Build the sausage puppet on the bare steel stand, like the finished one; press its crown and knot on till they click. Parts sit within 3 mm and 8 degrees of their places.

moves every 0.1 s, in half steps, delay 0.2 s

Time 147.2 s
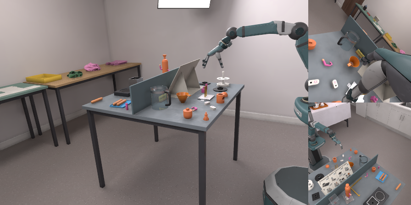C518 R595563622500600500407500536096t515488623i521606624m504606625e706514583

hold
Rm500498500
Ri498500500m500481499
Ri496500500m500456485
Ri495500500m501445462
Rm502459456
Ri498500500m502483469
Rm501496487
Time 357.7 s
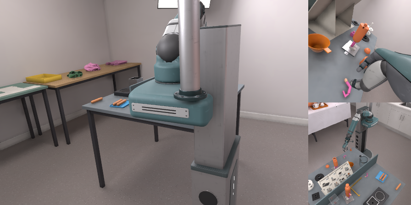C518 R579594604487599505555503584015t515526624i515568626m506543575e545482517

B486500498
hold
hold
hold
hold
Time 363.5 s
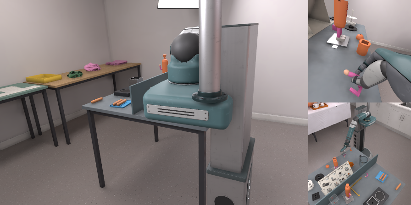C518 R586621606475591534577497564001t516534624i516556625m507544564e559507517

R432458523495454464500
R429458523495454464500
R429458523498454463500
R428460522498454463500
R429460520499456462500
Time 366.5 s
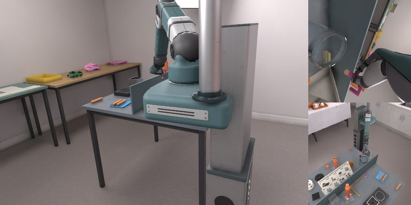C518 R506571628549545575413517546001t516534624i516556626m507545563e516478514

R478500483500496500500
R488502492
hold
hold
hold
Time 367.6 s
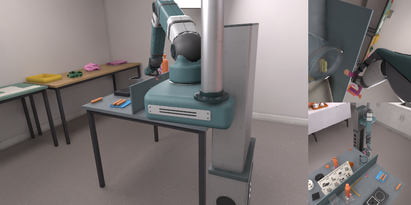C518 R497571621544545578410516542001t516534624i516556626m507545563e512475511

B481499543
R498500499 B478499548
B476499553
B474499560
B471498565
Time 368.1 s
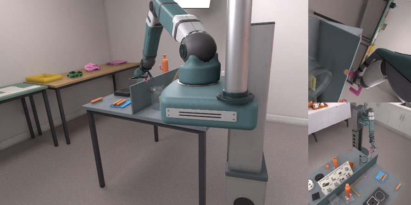C518 R477571609532545583405516528001t516534624i516556626m507545563e510475502

R498500499 B469498569
B468498572
R500500500500500500500 B467498575
B465497579
B464497580
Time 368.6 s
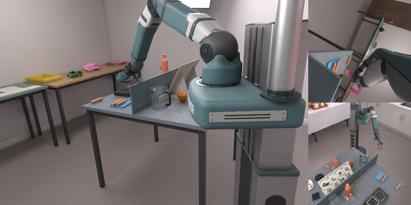C518 R450571581510545589401516503001t516534624i516556626m507545563e508475486

R501498498 B464497580
B464497581
B464497581
B464497580
B464497579
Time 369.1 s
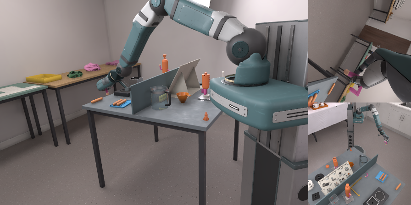C518 R427571539482545587405516472001t516534624i516556626m507545563e511475467

B465497577
B467497573
B469497570
B471498565
B473498560
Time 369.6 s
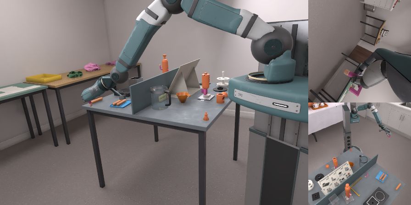C518 R418571493456545578418516445001t516534624i516556626m507545563e520475450

R499500502i502489496 B475498557
Rt501509497i502490496 B477498552
B479498545
B483499538
R500500500i501491497 B486499531
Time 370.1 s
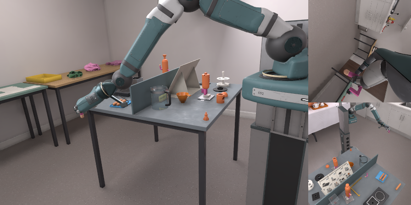C518 R421571458440545566433516428002t516534624i516556626m507545563e530475439

B489499526
R500500500 B492499520
B495499513
R499502502 B498499508
B500499513
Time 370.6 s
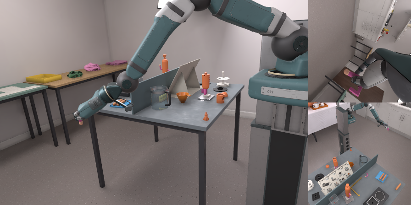C518 R425571442433545559441516421002t517534624i516556626m507545563e536475435

B501499527
R500498497t501511497i502489496 B500499535
B500499528
Rt501510498i502490497 B500499512
R499500504 B498499501
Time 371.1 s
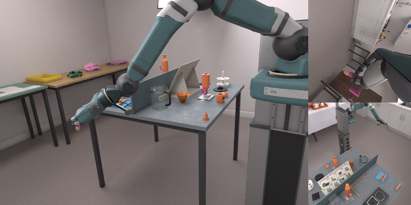C518 R426571428429545554447516417002t517534624i516556626m507545563e538475430

B493499499
B488499498
B484499496
R502500501 B480499494
B476499493
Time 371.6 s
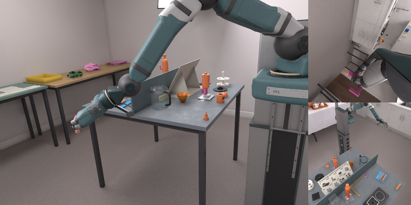C518 R429571425427545552450516415001t517534625i517556626m507545563e540475430

B472500492
B468500490
B464500490
B460501491
B457501490
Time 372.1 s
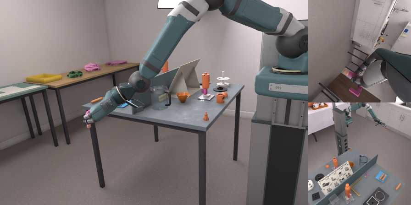C518 R436571436427545551450516415001t517534625i517556626m507545563e548475441

B453501492
B449501493
B446502494
B444502495
B441502497
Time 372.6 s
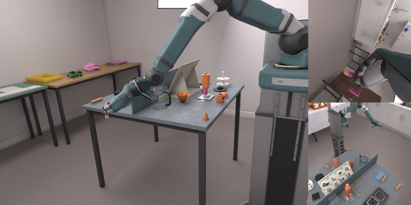C518 R450571458427545552450516415001t517534625i517556626m507545563e561475463

B438502498
B436502499
B434501501
B432501502
B430501502
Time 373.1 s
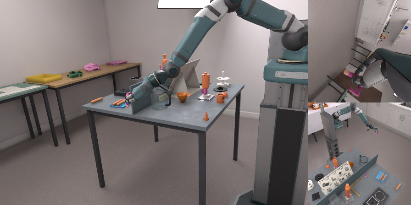C518 R468571489428545553448516416001t517534625i517556626m507545563e579475491

B429501502
B428501502
B427501502
B426501502
B426500502
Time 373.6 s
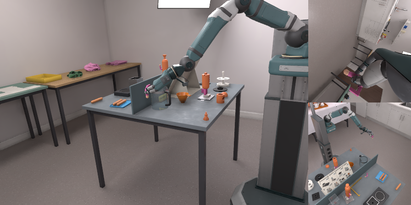C518 R489571521428545553448516416001t517534625i517556626m507545563e601475524

B426500502
B426500501
B426501500
B427500500
B428500501
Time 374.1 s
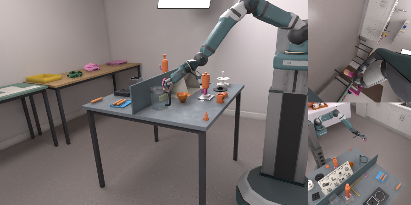C518 R512571554428545553449516416001t517534625i517556626m507545563e624475558

Rt502510497 B428500501
B430500499
B432500500
B433500500
B435500500
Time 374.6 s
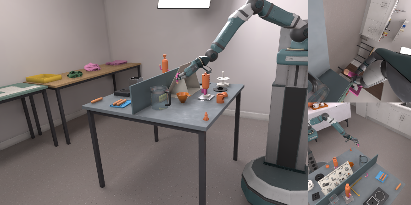C518 R534571588428545553449516416001t517534625i517556626m507545563e646475591

B438500500
B441500500
B444500500
B446500500
B449500500
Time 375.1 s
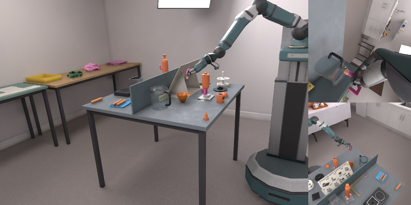C518 R554571617428545553449516416001t517534625i517556626m507545563e665475620

B452500500
B456500499
B460500500
B463500500
B467500500
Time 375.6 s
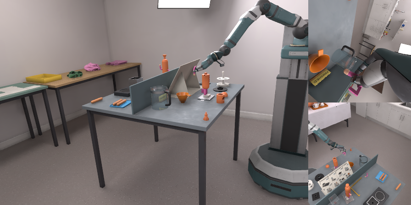C518 R569571640428545553448516416001t517534625i517556626m507545563e681475643

B471500500
B475500500
B479500500
B484501500
B488501499
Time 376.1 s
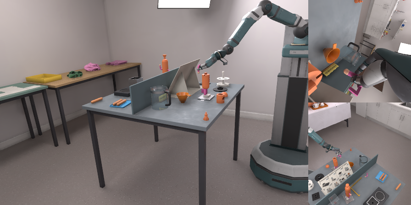C518 R579571655428545553448516416001t517534625i517556626m507545563e690475658

B492501500
hold
hold
hold
hold
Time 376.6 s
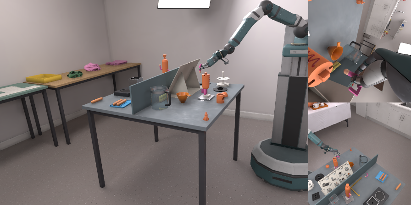C518 R582571660428545552449516416001t517534625i517556626m507545563e694475663

hold
hold
hold
R511512494500498500500 B500500500
R520526489502496501500
